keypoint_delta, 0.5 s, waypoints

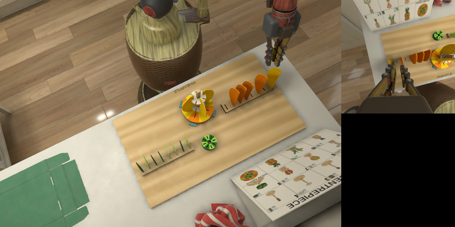R 282 803 474, 7 96 -25, -97 0 -24, 13. Camera 1028, -8 94 34, 100 8 0

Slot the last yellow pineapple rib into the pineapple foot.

R524561508513500513518501500
